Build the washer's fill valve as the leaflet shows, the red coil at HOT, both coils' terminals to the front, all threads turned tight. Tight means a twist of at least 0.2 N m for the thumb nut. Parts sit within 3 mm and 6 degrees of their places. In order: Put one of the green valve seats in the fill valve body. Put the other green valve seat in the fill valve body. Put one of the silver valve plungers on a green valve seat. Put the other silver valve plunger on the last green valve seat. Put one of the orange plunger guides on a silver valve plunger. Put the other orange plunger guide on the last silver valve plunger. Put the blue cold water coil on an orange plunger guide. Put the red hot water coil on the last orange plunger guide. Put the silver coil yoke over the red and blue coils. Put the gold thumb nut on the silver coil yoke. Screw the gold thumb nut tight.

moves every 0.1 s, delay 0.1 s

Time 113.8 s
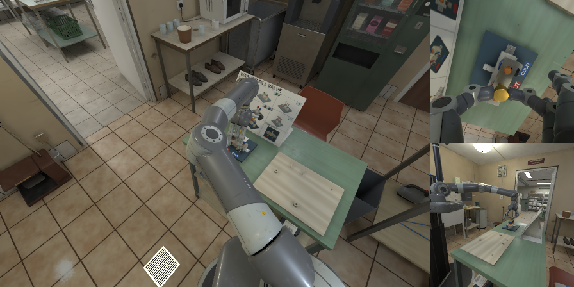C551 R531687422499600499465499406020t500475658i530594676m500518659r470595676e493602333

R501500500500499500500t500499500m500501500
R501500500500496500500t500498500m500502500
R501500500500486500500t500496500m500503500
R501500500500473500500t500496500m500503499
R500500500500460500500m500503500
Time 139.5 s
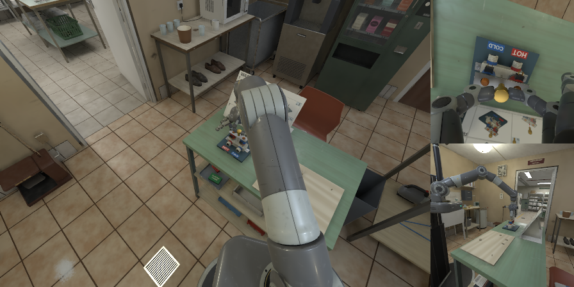C551 R531688423500600500418500557019t500476657i530612668m500519659r470612667e526571336

R501500501500555500500i500498501r500492505
R501500500500556500500i500496502r500492505
R501500500500556500500i500495503
R502500500500556500500e481511499
R502500500500555500500
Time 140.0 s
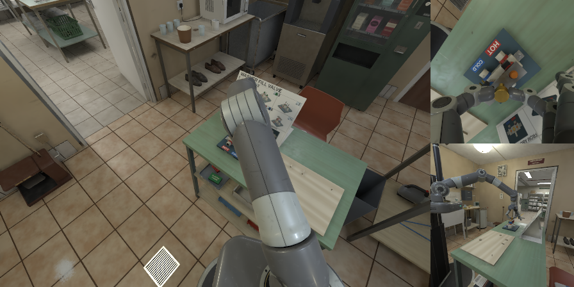C551 R531688423500600500511500599019t500477657i530603672m500519660r470601674e516575335

R502500499500555500500
R502500499500556500500
R502500499500556500500
R502500498500555500500e483515499
R501500498500555500500
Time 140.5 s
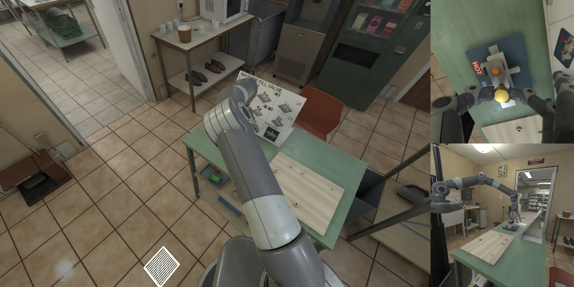C551 R532688423500600500592500538019t500476657i530601674m500519660r470600675e507582334

R501500498500555500500
R501500498500555500500
R501500498500554500500
R500500498500553500500e487517498
R500500498500553500500
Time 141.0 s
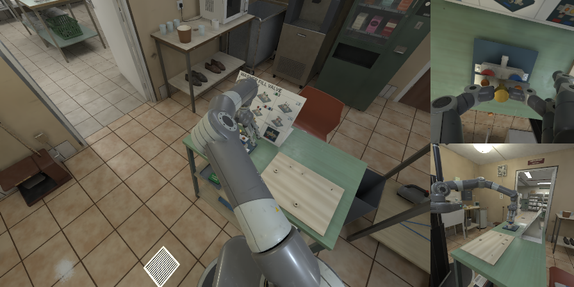C551 R532688422500600500579500439019t500476657i530601674m500519660r470600675e499590333

R500500498500554500500
R500500498500554500500e490519499
R499500498500549500500
R499500499500541500500
R499500499500529500500
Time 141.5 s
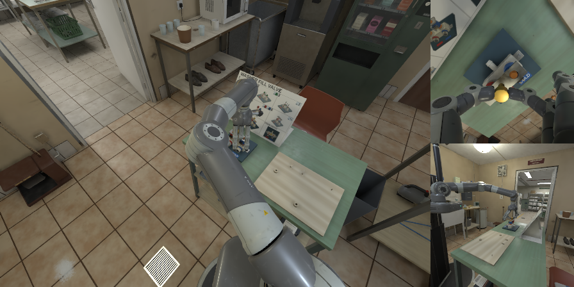C551 R532688422500600500491500400019t500476657i530601674m500518660r470600675e493600333

R499500499500514500500t500513494i500499500m500480489
R500500499
Rt500514493i500499500m500479488
Ri500497501
R500500499500505500500
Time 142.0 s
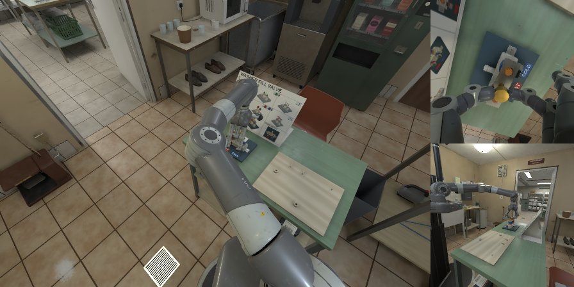C551 R531688422500600500465500406019t500476657i530599674m500519660r470600675e492602333

R499500499500514500500i500496501
R499500499500521500500
R499500499501524500500e495511499
R499500499501520500500
R499500500500511500500
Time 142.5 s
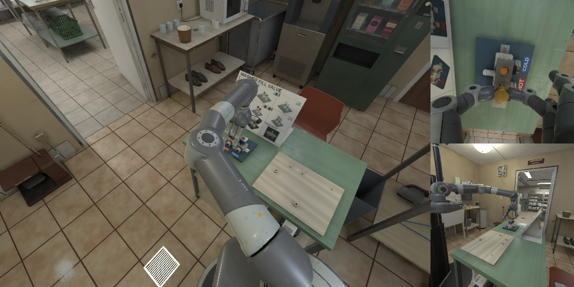C551 R531688422500600500438500421019t500476657i530595676m500518660r470600675e491605332

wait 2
Rt500511495m500483491
R499499499t500504498m500493497
Rt500499500m500500501
R500498500t500498500m500502500
R500495500t500497500m500503500
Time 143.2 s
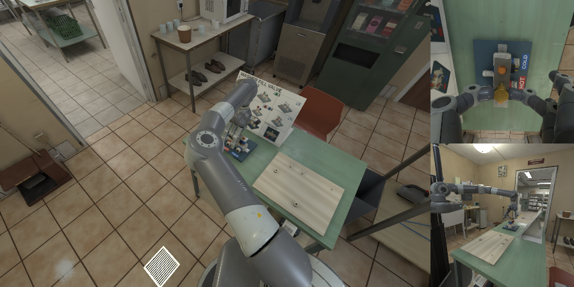C551 R531688422500600500434500425021t500475658i530595676m500519660r470600675e491606332

R500490499t500497500m500504499
R499480498500497500500t500489501i500513494m500513500r500511493
R498472496500493500500t500487503i500517491m500514501r500514491
R495469494500486500500t500491501i500520488r500515490
R492470491500479500500i500517488r500515489
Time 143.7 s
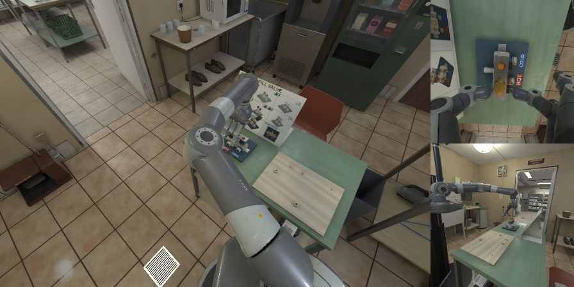C551 R530679421500600500438500422041t500466659i530605671m500530660r470607670e491601331

R491472489500476500500i500513491r500512491
R491473489499475500500i500509493r500508493
R492474489499476500500t500500501r500504496
R491476489500476500500i500502498r500502498e496478488
R491477489500476500500
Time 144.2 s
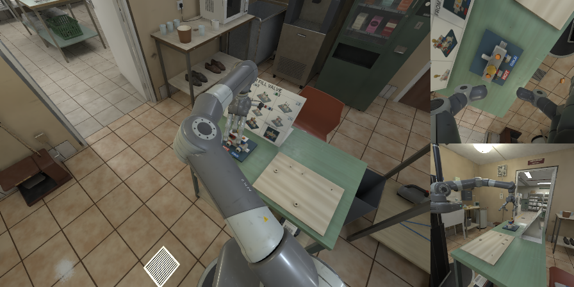C551 R526664416500600500477500403050t500462659i530623658m500535661r470623658e488585325

R490478490499476500500
R492482491499479499500
R493487492500482500500
R493494493500485500500
R496499495499488500500
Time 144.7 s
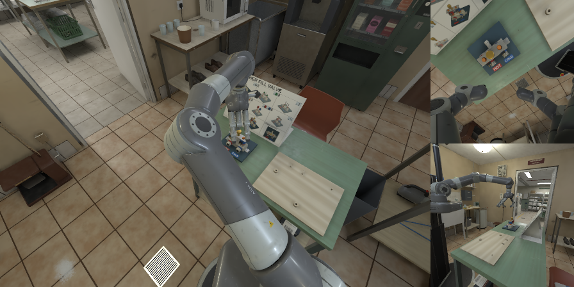C551 R521654410500600501520501402050t500462660i530624657m500535661r470625657e487574318

R498505497499493500500
R499507499500497500500
hold
hold
hold
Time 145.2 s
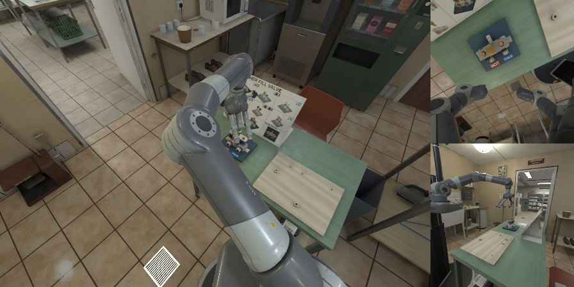C551 R520655409500600500532500405050t500462660i530624657m500535661r470624657e487572316

hold
hold
hold
hold
hold
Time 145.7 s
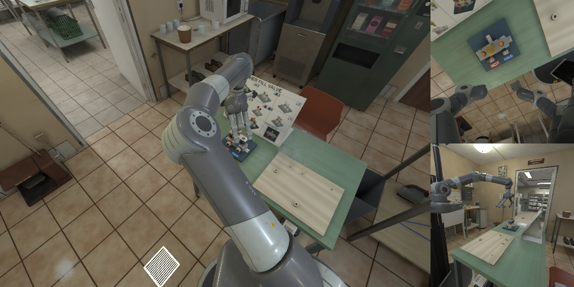C551 R520655409500600500532500405050t500462660i530624657m500535661r470624657e487572316

hold
hold
hold
hold
hold
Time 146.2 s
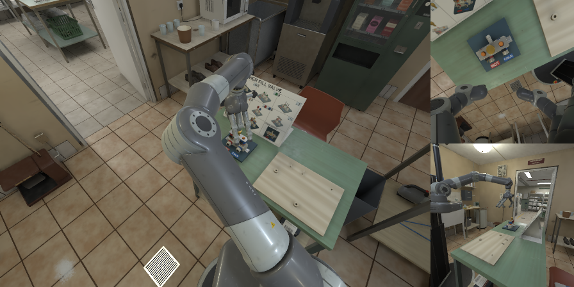C551 R520655409500600500532500405050t500462660i530624657m500535661r470624657e487572316

done
